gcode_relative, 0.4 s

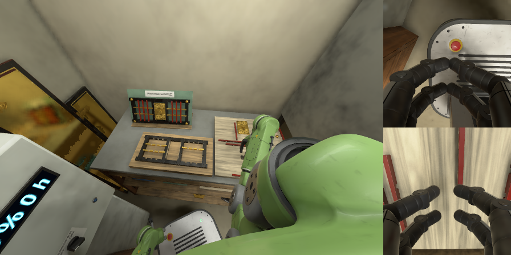R 305 -441 842, 1 1 -100, -88 48 0, 16, tips 18 -16 146, 18 16 147, -18 16 146, -18 -16 147. L 158 157 492, 0 0 -100, 0 -100 0, 0, tips 18 9 146, 18 -4 146, -18 -6 146, -18 7 146. Base. Head -22 50. Camera 101 -30 1495, 59 -24 -77, -38 -92 0

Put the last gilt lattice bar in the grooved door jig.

T1 G91 G1 X-76.5 Y-51.6 Z0.3 A0.1 B0.1 C-0.2 S16.4
